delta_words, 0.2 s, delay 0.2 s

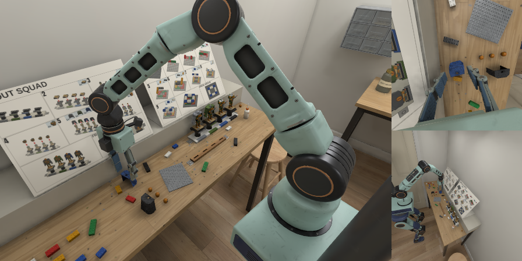R -239 564 501, 0 100 -1, 86 -1 -51, 62. Base. Camera 635, 1 61 79, 100 -1 0

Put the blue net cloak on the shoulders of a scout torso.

R down 17 away 1 tipaway 0
